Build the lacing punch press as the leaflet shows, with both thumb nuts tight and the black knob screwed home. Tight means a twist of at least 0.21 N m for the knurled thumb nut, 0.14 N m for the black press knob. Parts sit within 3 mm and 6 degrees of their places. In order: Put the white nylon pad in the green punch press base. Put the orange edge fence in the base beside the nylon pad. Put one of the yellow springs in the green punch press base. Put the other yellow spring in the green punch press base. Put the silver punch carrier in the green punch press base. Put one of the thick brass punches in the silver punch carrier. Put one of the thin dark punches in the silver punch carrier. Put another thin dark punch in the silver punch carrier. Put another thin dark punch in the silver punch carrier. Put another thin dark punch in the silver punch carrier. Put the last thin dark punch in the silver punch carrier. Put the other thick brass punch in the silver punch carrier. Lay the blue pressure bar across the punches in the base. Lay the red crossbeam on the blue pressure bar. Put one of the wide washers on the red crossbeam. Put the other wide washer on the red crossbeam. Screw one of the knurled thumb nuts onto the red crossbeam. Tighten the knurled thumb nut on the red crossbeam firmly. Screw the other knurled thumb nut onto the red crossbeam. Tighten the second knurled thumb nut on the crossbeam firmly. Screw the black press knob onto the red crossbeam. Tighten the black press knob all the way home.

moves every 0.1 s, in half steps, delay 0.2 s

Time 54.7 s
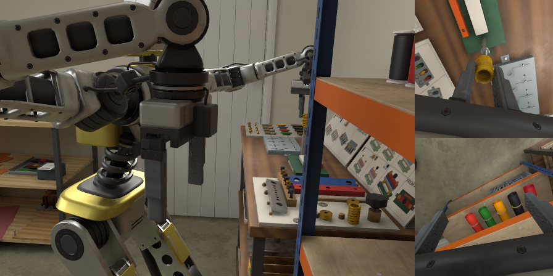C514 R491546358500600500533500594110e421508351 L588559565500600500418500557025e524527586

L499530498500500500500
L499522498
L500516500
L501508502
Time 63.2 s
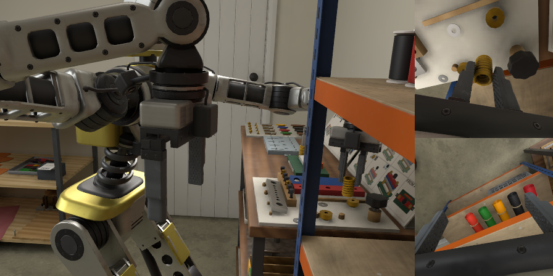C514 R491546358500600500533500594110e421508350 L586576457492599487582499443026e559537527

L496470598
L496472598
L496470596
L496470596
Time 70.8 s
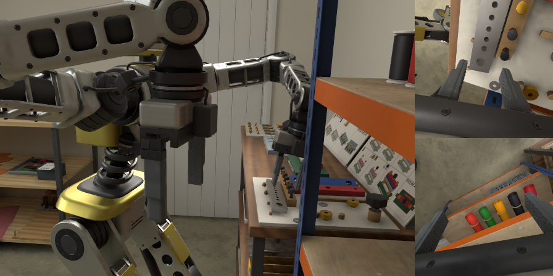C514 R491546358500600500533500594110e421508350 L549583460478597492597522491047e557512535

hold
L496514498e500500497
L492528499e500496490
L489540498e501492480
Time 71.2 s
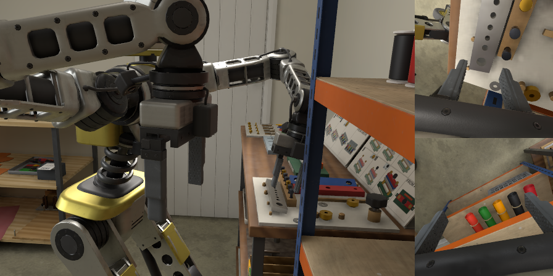C514 R491546358500600500533500594110e421508350 L549584460478597492597522491047e557511534

L486542498500500503500e501490480
L489534498e501496484
L494522499e501498487
L497510500e500500497
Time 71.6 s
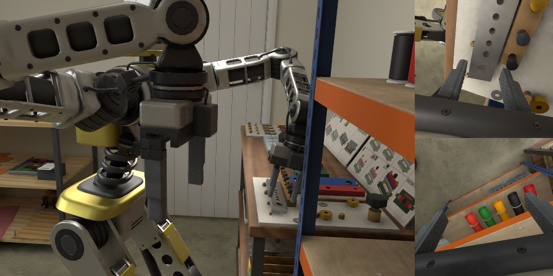C514 R491546358500600500533500594110e421508350 L547590459477597492597522491047e558509530

hold
L500500500
hold
L500500500500500500460
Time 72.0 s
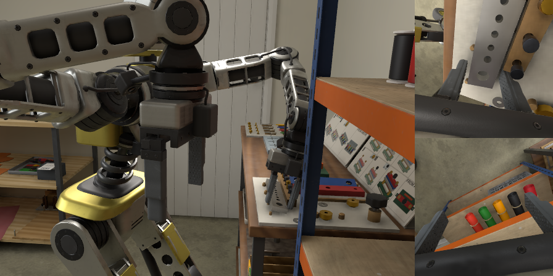C514 R491546358500600500533500594110e421508350 L545594459476597492597523492047e558509529

L500500500500500500460
L500500500500500500463
hold
L500500497
L499498488
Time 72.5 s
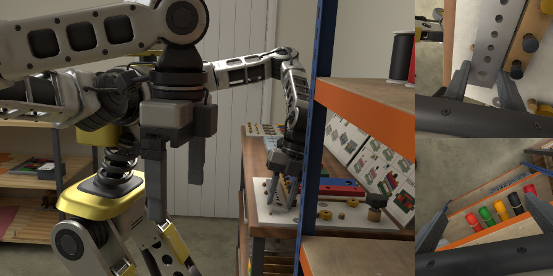C514 R491546358500600500533500594110e421508350 L545594459476597492597523492037e558510529

L498496480e500490478
L498496470e499486467
L498496462e498488455
L497498458
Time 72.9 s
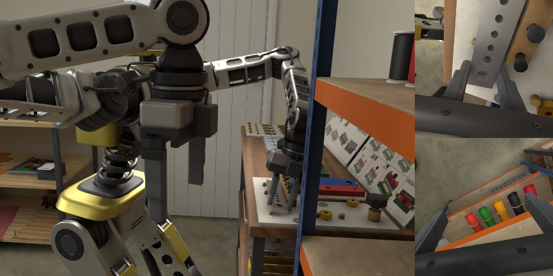C514 R491546358500600500533500594110e421508350 L545594456476597491597523491038e558509527

L496498459
L496500466
L498502477502498499510
L499502488502498499509
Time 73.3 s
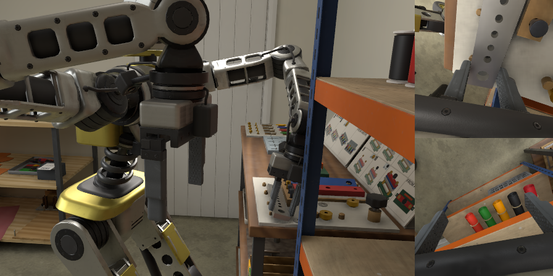C514 R491546358500600500533500594110e421508350 L544594447476597491597523491038e557508518

L499502496500500500500
hold
L500500503
L501500516503500498500
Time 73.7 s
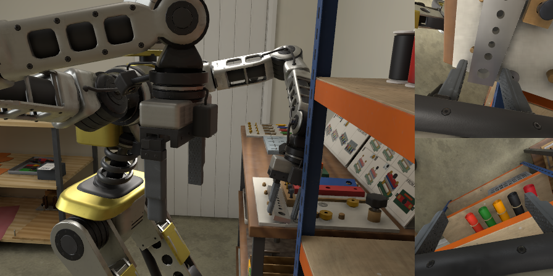C514 R491546358500600500533500594110e421508350 L544594445477597492597523492047e557509514

L503500532506502498500
L503500539509502499500
L503500539509502499500
L502500535507502500500
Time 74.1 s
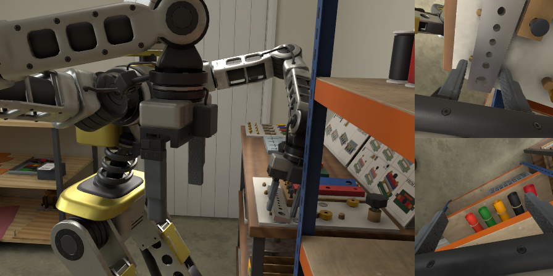C514 R491546358500600500533500594110e421508350 L545594449477597495597522492047e557508516

L503502532507502500500
L503502529506500498500
L503502525504500499500
L500502514
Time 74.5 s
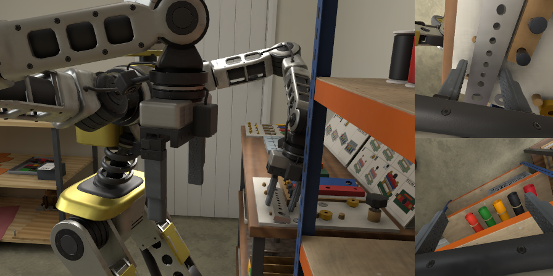C514 R491546358500600500533500594110e421508350 L545594457478598500597522492047e557506520

hold
L500500500
hold
L500500500502500499460
L500500500502500499460
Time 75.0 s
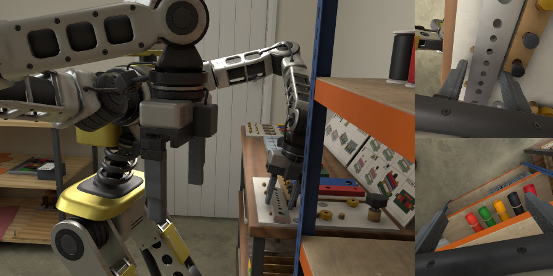C514 R491546358500600500533500594110e421508350 L545595459478598502597522492047e557506522

L500500500500500500462
hold
L500498500
L500494500
L502490499
L503482500
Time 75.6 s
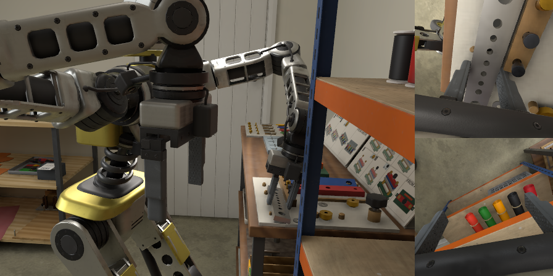C514 R491546358500600500533500594110e421508350 L545595460478598502597522492038e557506521

L503476500
L500466500
L501456502
L509440516500500497500e486462522
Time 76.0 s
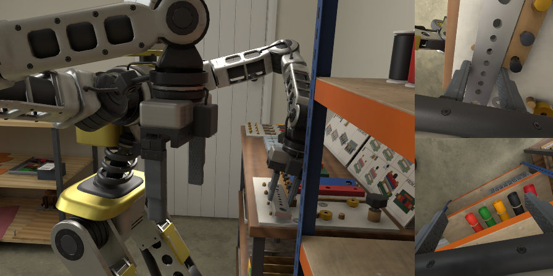C514 R491546358500600500533500594110e421508350 L546591460478598502597522492038e557504523

L517430535501500494500
L527440559501500494500
L538458578499500496500
L543470589499500496500
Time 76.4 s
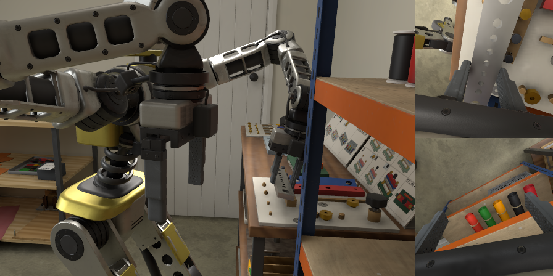C514 R491547358500600500533500594110e421508350 L548579463481598502598519492038e554497528

L545476593500500493500
L545478593501500492500
L544478594503500493500
L544478594501500494500
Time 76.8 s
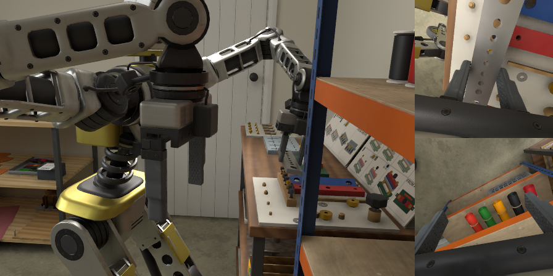C514 R491546358500600500533500594110e421508350 L555572479484599501598516492038e549495547

L545480593500500493500e463530577
L545478593500500493500e462534571
L545478593501500494500e465538558
L545478593501500494500e465540554
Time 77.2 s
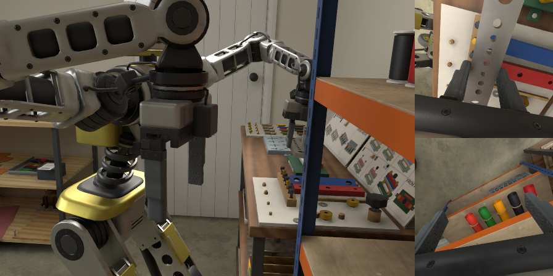C514 R491546358500600500533500594110e421508350 L566567501490599500599510492038e541499565

L547478594503500493500
L547478594501500492500
L545478593500498493500
L542488588501498494500
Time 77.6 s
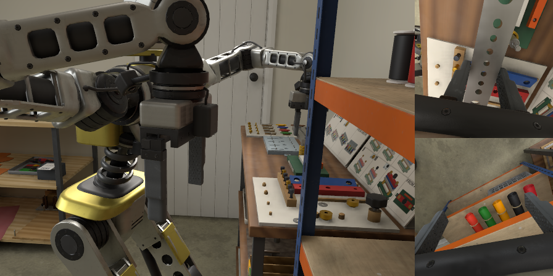C514 R491546358500600500533500594110e421508350 L576563521494600500599506492038e533507577

L538500576501500494500
L525516546501500494500
L511524519
L502518503
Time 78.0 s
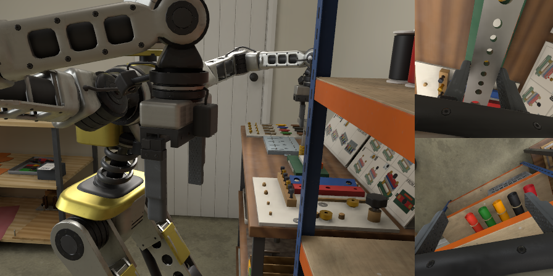C514 R491546358500600500533500594110e421508350 L584561539498600500600502492038e528512582

hold
hold
hold
L502516499
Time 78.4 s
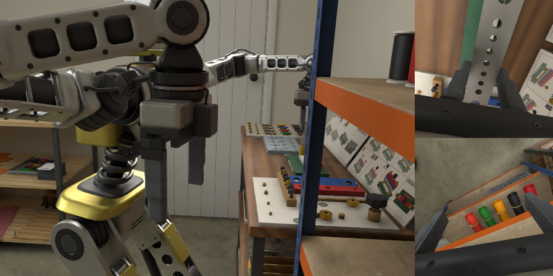C514 R491546358500600500533500594110e421508350 L586564542500600500600500493038e527514583

L502532499
L500540500
L500534500499500498500
L498526501
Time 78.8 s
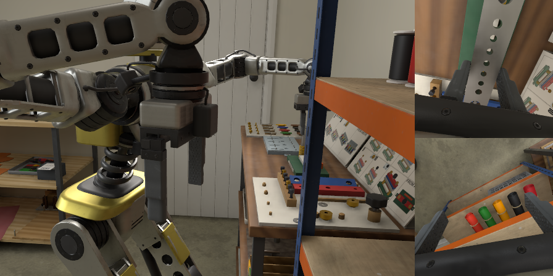C514 R491546358500600500533500594110e421508350 L586569542500600500600500493038e527514583

L500518500
hold
hold
L500498500
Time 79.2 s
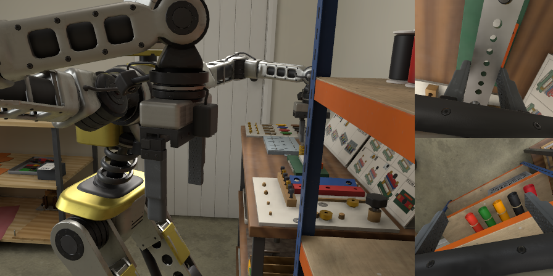C514 R491546358500600500533500594110e421508350 L586575542500600499600500493038e527516584

hold
L500500500
L500508500
L500520500
L500528500
L500530500
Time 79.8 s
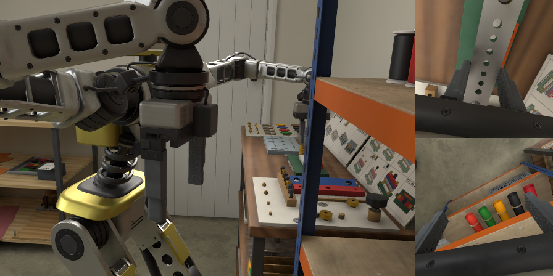C514 R491546358500600500533500594110e421508350 L586575542500600499600500493038e527516584

L500524500
L500516500
L500508500
hold
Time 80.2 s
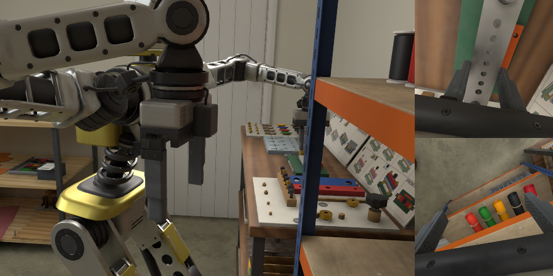C514 R491546358500600500533500594110e421508350 L586581542500600499600500493038e527517584

hold
L500504500500500500510
hold
hold
hold
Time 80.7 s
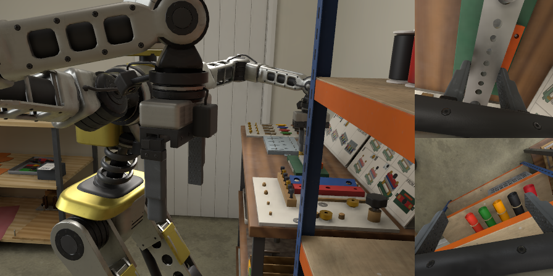C514 R491546358500600500533500594110e421508350 L586582542500600500600500493038e528517583

L500490500
L500472500
L499446498500502500500
L495422496
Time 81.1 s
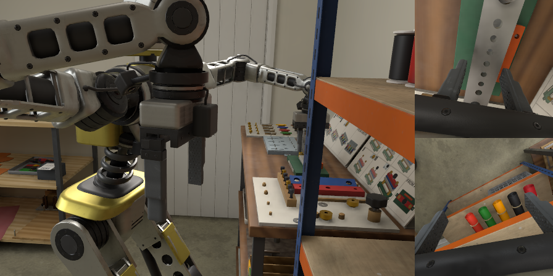C514 R491546358500600500533500594110e421508350 L586582542500600500600500493048e527517583

L483414480500504500496
L470424457500506500500
L455454436501508502495
L444492424501506502500
